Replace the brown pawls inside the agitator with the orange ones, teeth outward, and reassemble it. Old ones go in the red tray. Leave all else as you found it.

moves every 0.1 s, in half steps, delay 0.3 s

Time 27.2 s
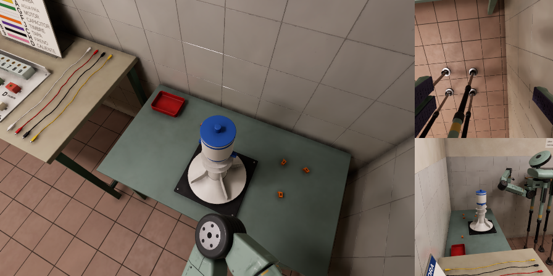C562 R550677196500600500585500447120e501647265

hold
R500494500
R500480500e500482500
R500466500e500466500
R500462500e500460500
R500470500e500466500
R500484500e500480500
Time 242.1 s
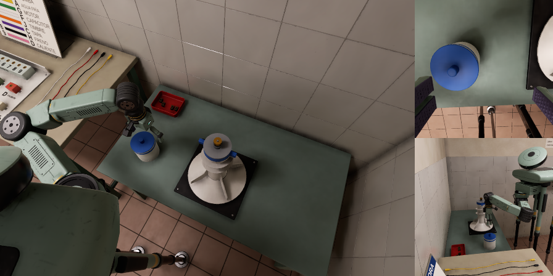C562 R428707368501600500588500453120e343658347

R475546510
R492524506
hold
R500500500
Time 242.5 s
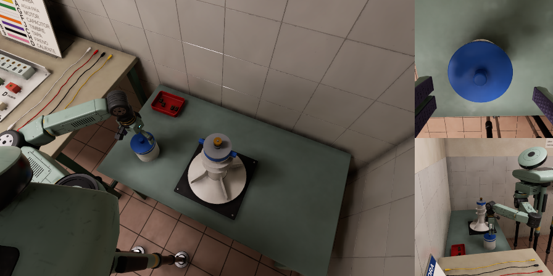C562 R416721372500600500589500455120e334668336

hold
R500504500
R502530503
R502558506497500499500
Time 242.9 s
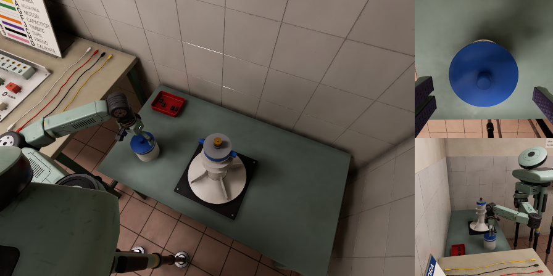C562 R415723372500600501589500455120e333670335

R501578504
R500582500
R502570499e501540494
R500552500
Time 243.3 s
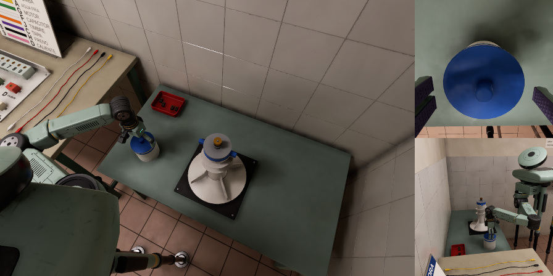C562 R415732373500600499589500455120e333673335

R500528500
hold
hold
R500500500500500500480
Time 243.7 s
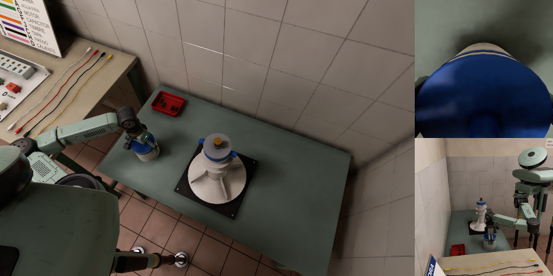C562 R415746373500600499589500455120e334681334

hold
hold
hold
hold
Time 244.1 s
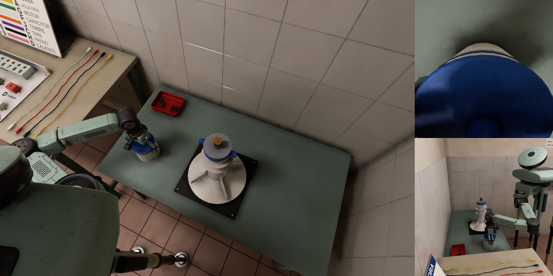C562 R415746373500600499589500455118e334681334

hold
hold
hold
hold
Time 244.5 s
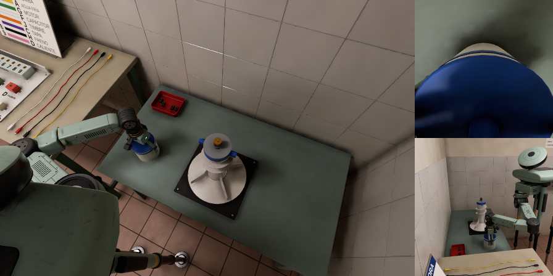C562 R415746373500600499589500455109e334681334

hold
R500480500
R500458500
R500444500
R499440498
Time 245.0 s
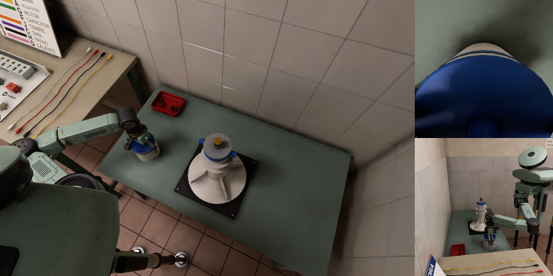C562 R415746373500600499589500455108e334681334

R500450500
R500468500
R500484500
R500494500e500504500
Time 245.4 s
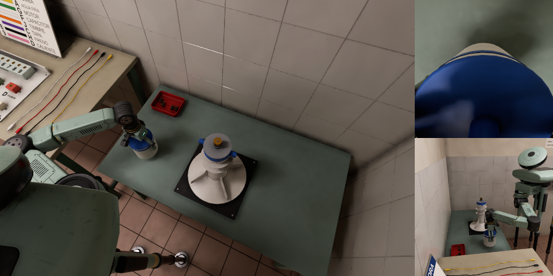C562 R415736373500600499589500455108e333675335

hold
hold
R515476494
R534448486
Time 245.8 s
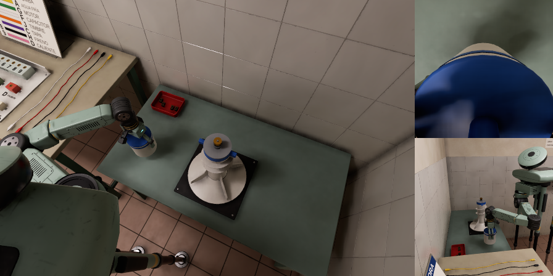C562 R415731373500600499589500455108e333673335

R551424479
R564410476
R570400474500500500500
R570402474
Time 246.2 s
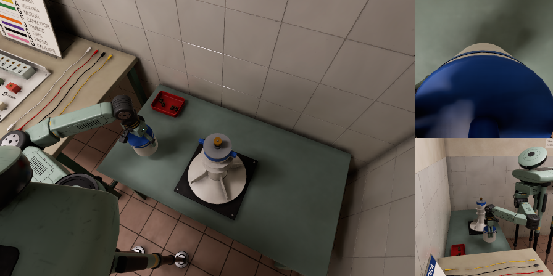C562 R419726372500600499589500455108e335671338

R571400473e556404539
R571402473e559398530
R570402474e565416528
R571400473
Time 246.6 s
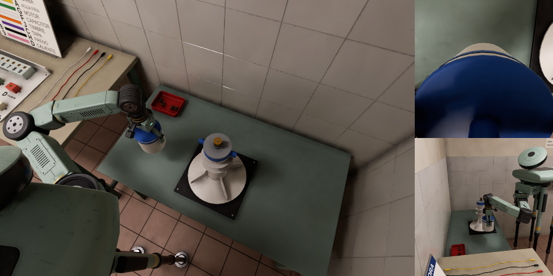C562 R433705366500600500589501455108e346658350

R571404473
R575404471e581450527
R577406471e588450522
R579412470
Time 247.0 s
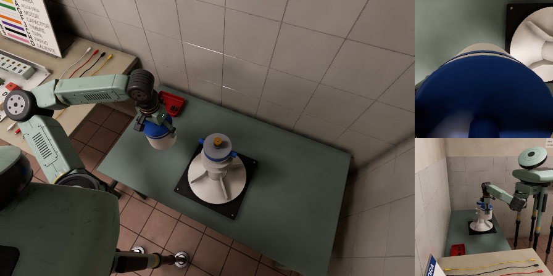C562 R449684360499600500589500455108e360639356

R585416468
R590422465502500499500e601452506
R592442464e607478514
R594460464e611494514
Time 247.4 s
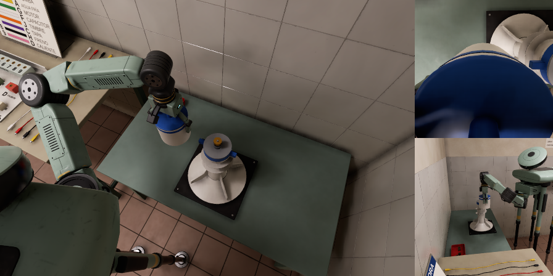C562 R465663354500600500589500455108e379626361

R591484467e601498506
R584500467e595512508
R564512476e570520510
R539522486
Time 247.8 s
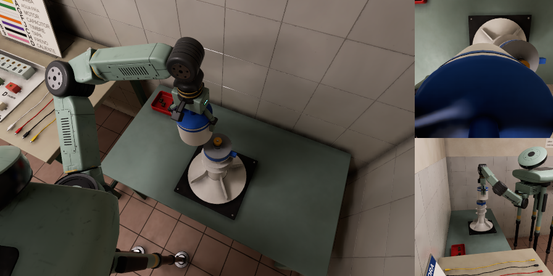C562 R485650346499600500589501455108e403620363

R517534493
R506546498
R501550502
R498544501
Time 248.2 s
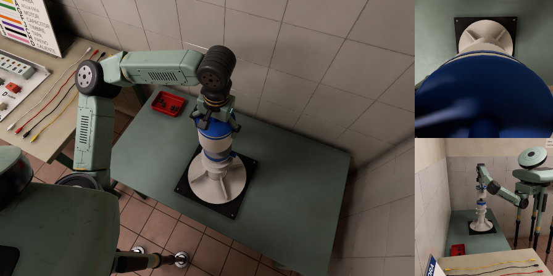C562 R500652341500600500589501455108e419622364

R498524501
hold
R499498498
hold
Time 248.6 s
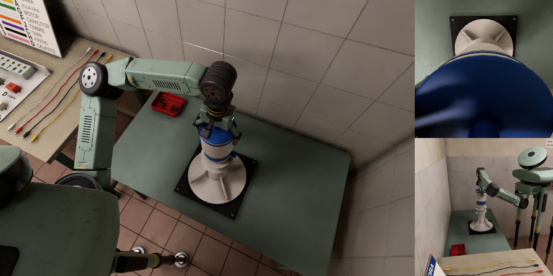C562 R501662340500600500589500455108e418626366

hold
R500502500
R502506499
R500508500
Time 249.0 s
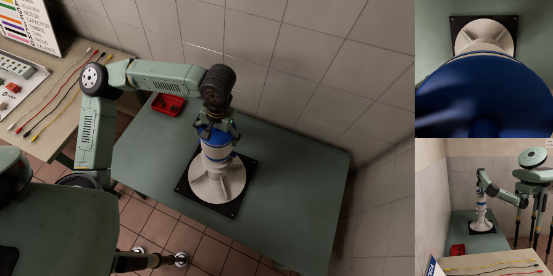C562 R500663340500600500589500455108e418627367

R500508500
R500510500
R500510500
R500506500
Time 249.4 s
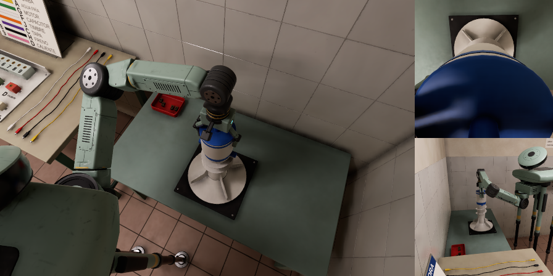C562 R500664340500600500589500455108e418627367

hold
hold
R500502500500500500512
hold
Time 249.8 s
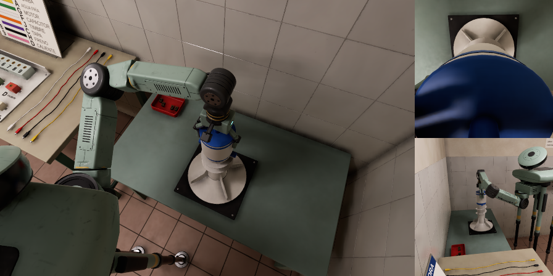C562 R500666340500600500589500455108e417628367

hold
hold
hold
hold
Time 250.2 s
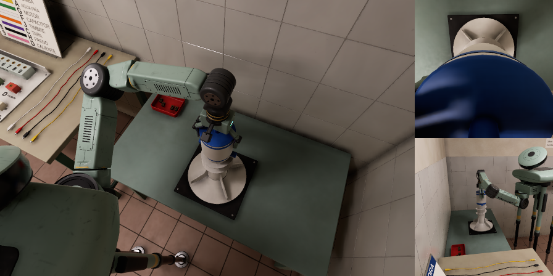C562 R501666340500600500589500455118e417628367

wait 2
R500474500
R500446500
R499428498
R498424497
R489432488
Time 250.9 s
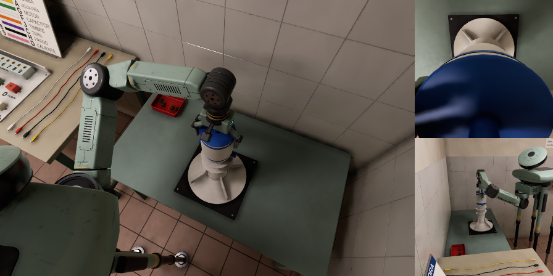C562 R501664340500600500589500455120e418628367

R475450478
R453462457
R435474438
R425482425e450480488
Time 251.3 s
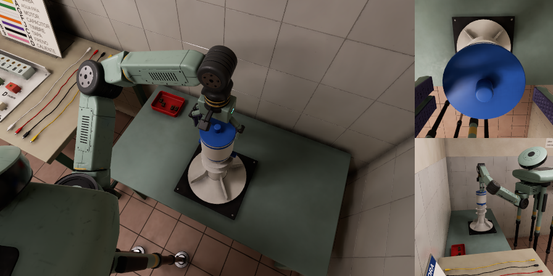C562 R500649339500600500589500455120e419621363

R420490422e449482489
R416496419e452488489
R417498421e457490491
R423498427e464492490
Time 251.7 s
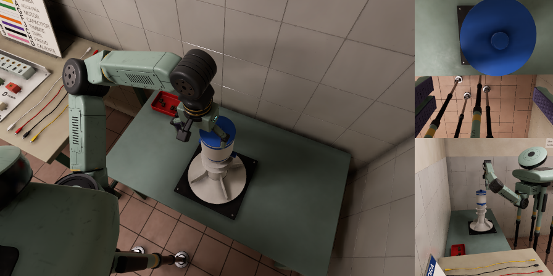C562 R487642327501600501589500455120e411617361

R432498433e470492491
R449500450e480494492
R466502468
R483502482
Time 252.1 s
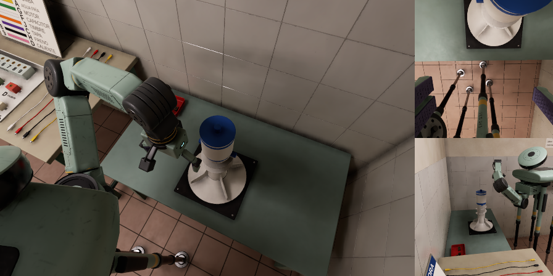C562 R469641310501600501589500455120e401614359

hold
R500500500
hold
hold
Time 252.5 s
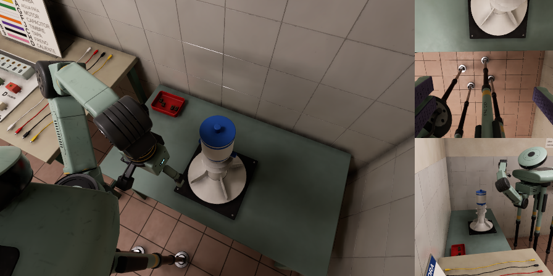C562 R461642302501600501589500455120e397613357

hold
hold
hold
hold
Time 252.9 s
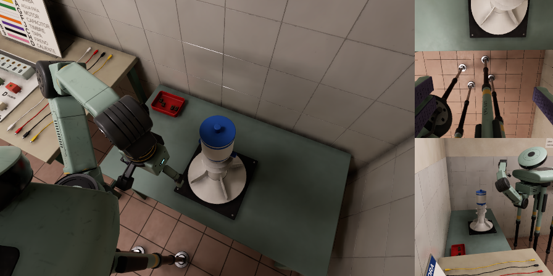C562 R461642302500600500589500455120e398613357

hold
hold
hold
hold
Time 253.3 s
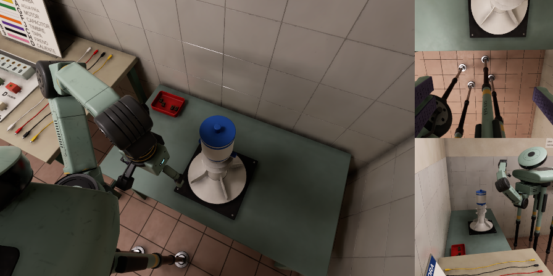C562 R461642302500600500589500455120e398613357

hold
hold
hold
hold
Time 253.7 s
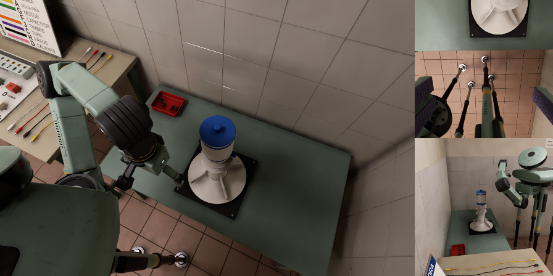C562 R461642302500600500589500455120e398613357

done
